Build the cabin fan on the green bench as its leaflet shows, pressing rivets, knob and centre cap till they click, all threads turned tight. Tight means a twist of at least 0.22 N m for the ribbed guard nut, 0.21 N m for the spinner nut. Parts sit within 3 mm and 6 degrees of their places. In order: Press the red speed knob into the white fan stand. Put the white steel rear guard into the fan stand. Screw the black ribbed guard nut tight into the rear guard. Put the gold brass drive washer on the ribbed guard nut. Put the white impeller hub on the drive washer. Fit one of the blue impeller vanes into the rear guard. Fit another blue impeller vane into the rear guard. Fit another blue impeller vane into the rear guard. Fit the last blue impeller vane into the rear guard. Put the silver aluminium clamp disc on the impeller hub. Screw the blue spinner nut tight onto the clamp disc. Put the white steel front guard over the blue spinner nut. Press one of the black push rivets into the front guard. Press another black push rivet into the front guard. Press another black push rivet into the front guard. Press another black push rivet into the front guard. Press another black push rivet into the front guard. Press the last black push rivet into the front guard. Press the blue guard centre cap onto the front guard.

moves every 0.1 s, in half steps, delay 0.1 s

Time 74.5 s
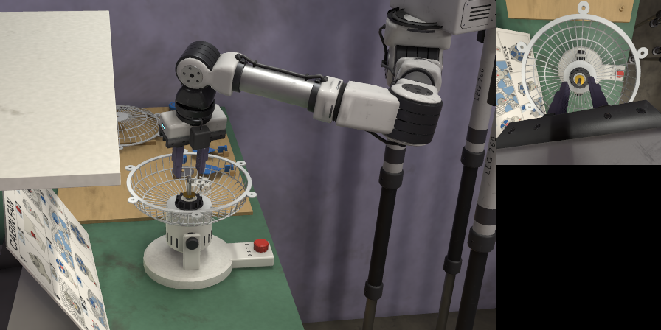C528 R478678586491598519591500542034e571637561

R499480562494508498500
R499492594492512496513e469478510
R500500618490512495500e455474516
R502506624490512495518e445474521
R502518624490514495500e441482523
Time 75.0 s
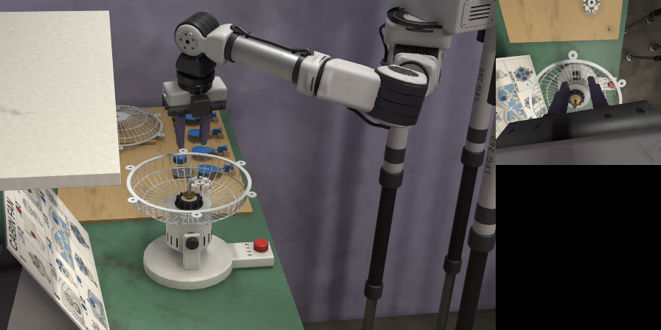C528 R478675611495599512594500534048e561628565

R500536620492514498509e435492527
R500560610492512498500e433506527
R501580600492510498504e430518528
R502594588494510498500e432532529
R502600580494510498503e434538531
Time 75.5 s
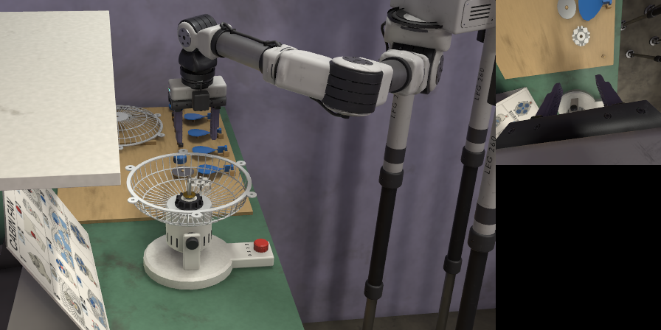C528 R479691639499600505597500524061e544631573

R502600574494508500500e436538535
R502596570494508500500e438536539
R501582556496506500500e450534534
R500566542498504500500e465532524
R501548524e479524515
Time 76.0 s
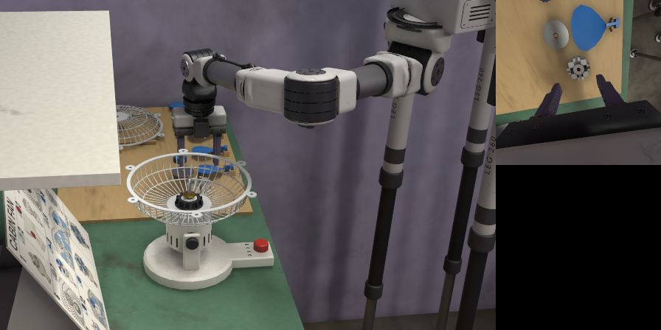C528 R479714655500600501598500518064e529640581

R499530510
R500514500
R500504500
hold
hold
R500510498498502500500
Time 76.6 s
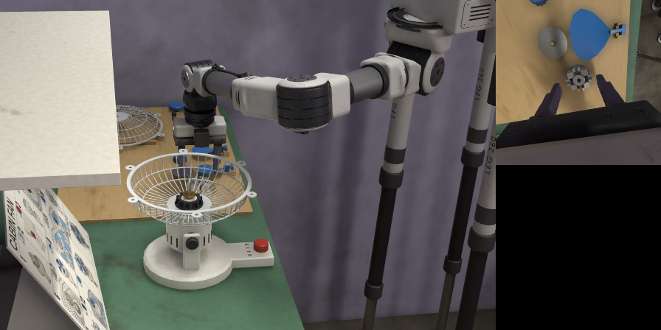C528 R479718656500600501598500518064e528642582

R502522496
R502534496
R502538498
R500532500
R500520500500500500478
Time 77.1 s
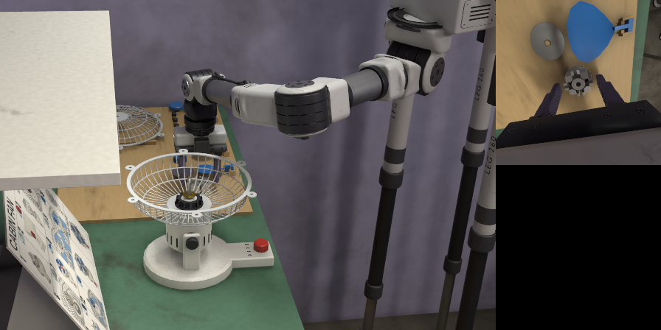C528 R479724655500600500599500517064e528646582

R500510500
hold
hold
hold
hold
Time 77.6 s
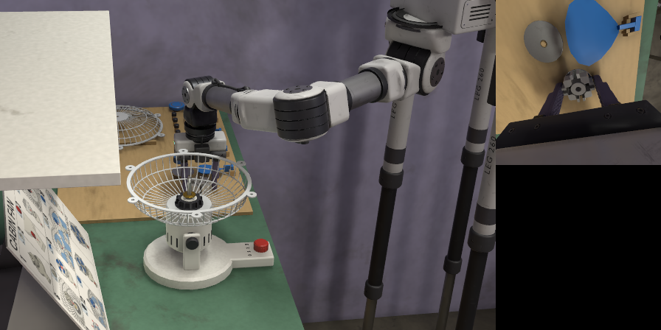C528 R479727655500600500599500517053e528647583

R500498500
R500482500
R500462498e506474494
R499434490e512458491
R499410478e523452483
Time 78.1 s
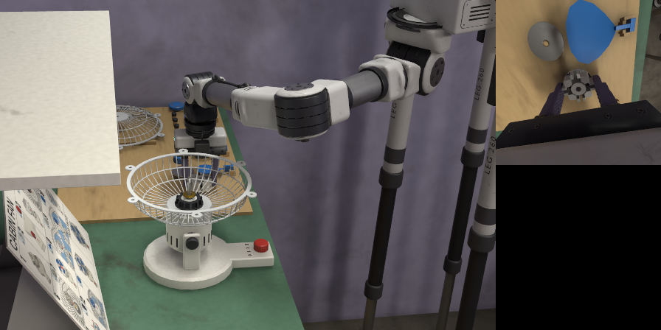C528 R479722655500600500599500517053e529643582

R498396458e535446478
R499392440e550442470
R498390428e558444469
R498390424e558454471
R498396420500500500500e557458475
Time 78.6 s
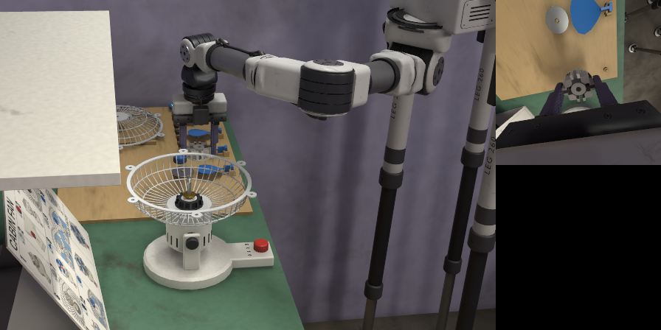C528 R479697644500600500599500517053e538631576

R498404414e559462477
R499422400e559474477
R500444386e559486477
R498468374e557496477
R499486372e553510477
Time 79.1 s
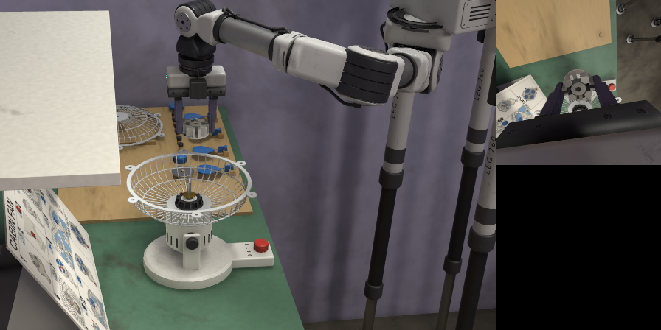C528 R479674616500600500599500517053e557623568

R500498378e545512480
R500504388500500500500e535512486
R501506410e522510491
R501512436e516512493
R500518466
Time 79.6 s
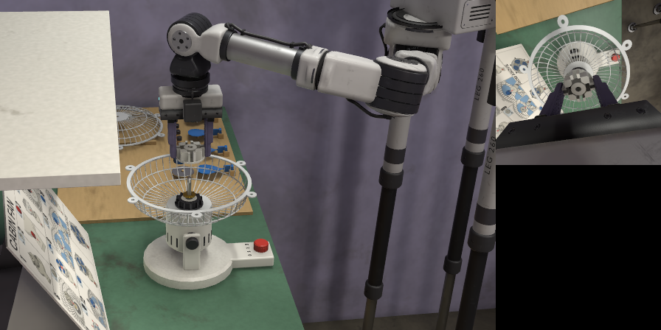C528 R478674589500600501599500517053e565626565

R499520488
R500514500
hold
R500500500
hold
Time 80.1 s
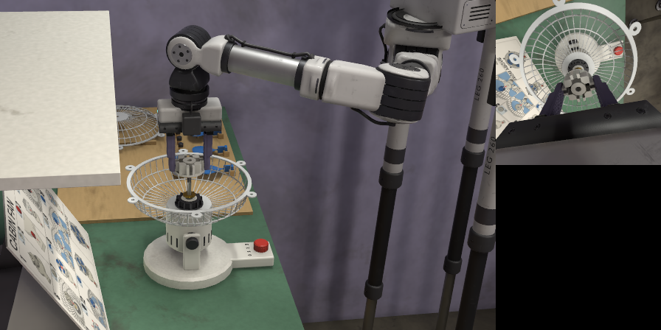C528 R478677585500600500599500517053e566628564

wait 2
R500510500
R500520500
R498528500
R498528502
R500536502
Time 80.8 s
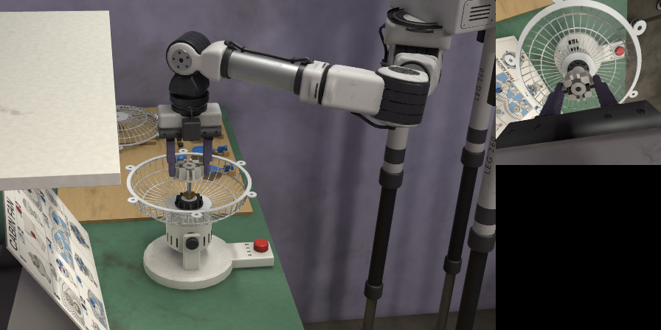C528 R478681585500600500599500517053e565631563

R500542500e498514498
R500538500
R500526500
R500514500
hold
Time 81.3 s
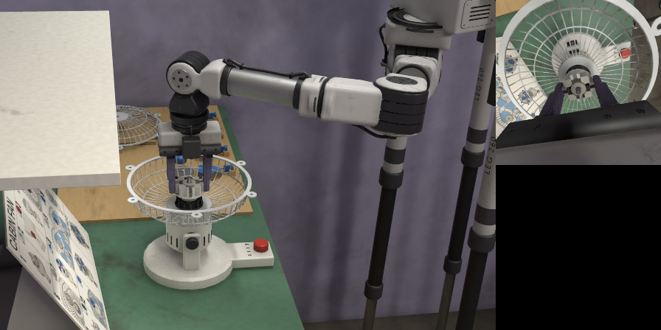C528 R478690585500600500599500517053e566634563

hold
R500502500500500500512
hold
hold
hold
hold
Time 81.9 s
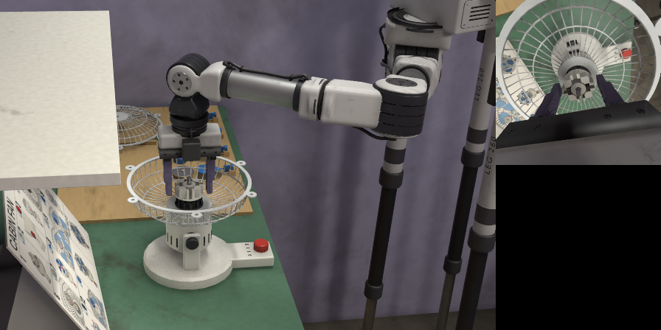C528 R478690585500600500599500517065e566635563

R500498500
R500490500
R500474500
R500452498
R500432498e498462508
R501432510502496500497
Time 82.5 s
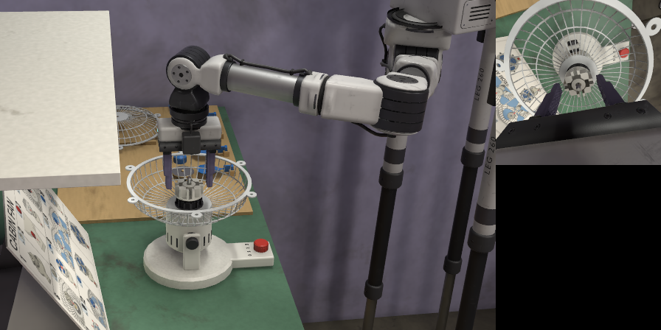C528 R478685585500600500599500517065e566632563

R503452528502486500500
R507476558506472500500
R511492591510458503494e498486504
R516498615512446505486e500484504
R518500627512438507500e498480506
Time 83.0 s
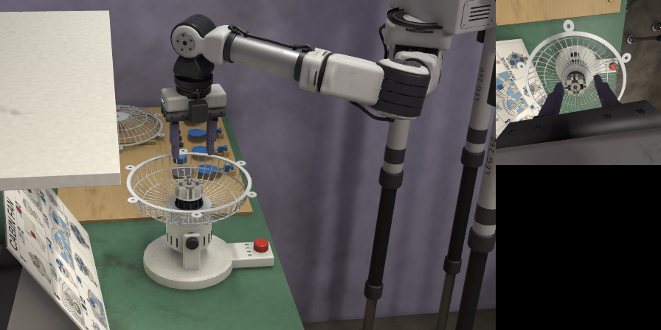C528 R480674599498600505592500539049e565625565

R517508631512434509493e496482506
R517520631512436509500e486482509
R516538625511438511494e475484513
R514556617509442510500e465486516
R514572611507446510494
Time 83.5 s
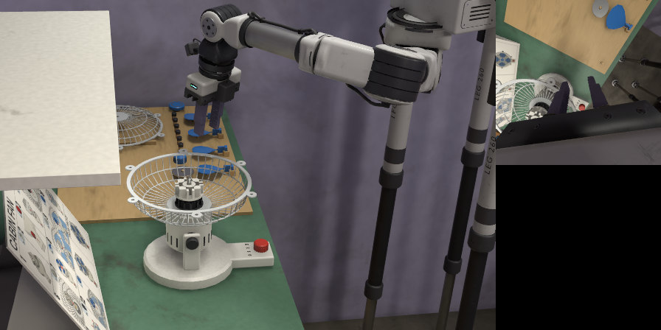C528 R484678629486599509560501580035e563621567

R515580607505448510500
R513582605505448510494
R513582603503448512500
R515580597501450512495
R515574591501454510500e388524576
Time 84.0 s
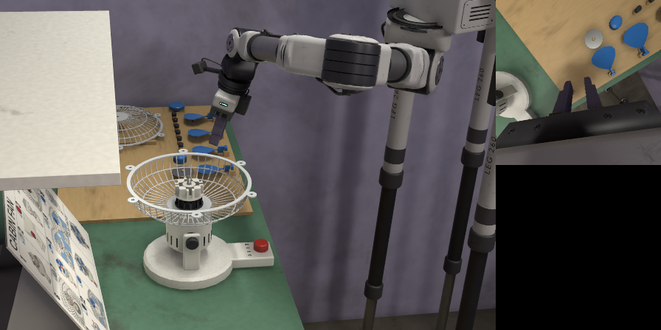C528 R488699656474596504517501599023e543620576

R512566579502460508500
R509556561500468508500
R506546538500478506500
R505534518
R502520506500498500497
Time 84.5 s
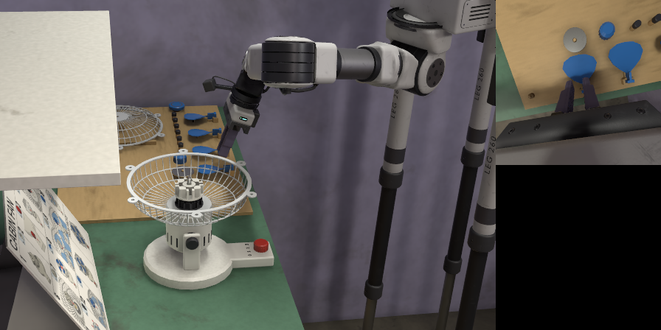C528 R491716675466594494484500599018e519630594

R502508502500500500500
R500502500
hold
hold
hold
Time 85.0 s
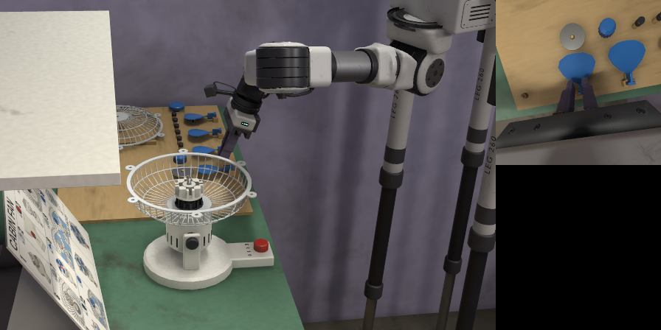C528 R491718675466594494483500599015e519631595

hold
R500512502500504500500e498500502
R500524502500508500500e496508504
R500528502e494514504
R500522502500504500485
R500514500
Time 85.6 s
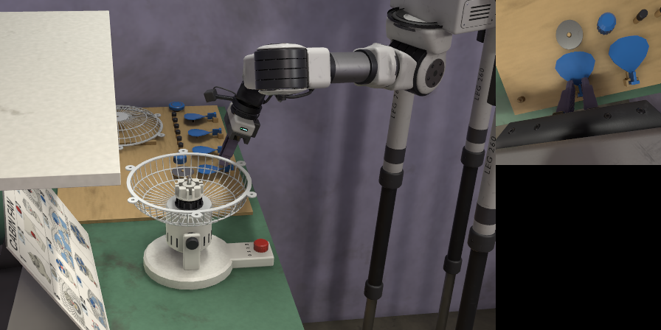C528 R491722676466594495487500599015e518633595

hold
R500500500
hold
hold
R500498500
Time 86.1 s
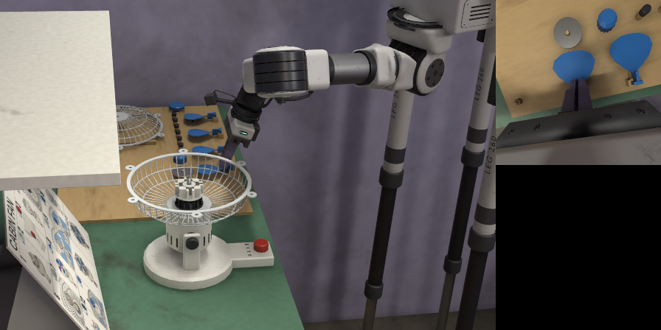C528 R491723676466594495488500599004e518633595

R500484500
R498468500
R498448494500506500500
R499436486500516500500e538448470
R496432468502536500500e567442449
